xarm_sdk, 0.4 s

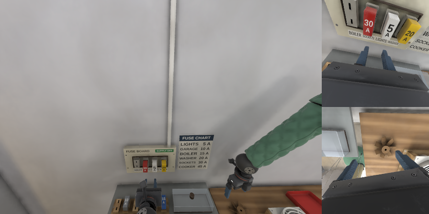R 413 -527 1024, 0 0 -100, 0 -100 0, 110. L 544 -81 1093, 91 -22 -36, -24 -97 0, 38. Camera 150 -30 1668, 90 -25 -35, -27 -96 0
right.set_servo_cartesian([413.3, -527.2, 1024.3, -179.8, 0.1, 0.0])
right.set_gripper_position(850)
left.set_servo_cartesian([544.2, -80.7, 1093.0, 179.8, -69.1, -13.6])
left.set_gripper_position(294)

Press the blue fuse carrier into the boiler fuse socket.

right.set_servo_cartesian([413.0, -526.8, 1024.4, -179.8, 0.1, 0.0])
left.set_servo_cartesian([531.0, -107.5, 1059.2, 180.3, -50.8, -14.1])
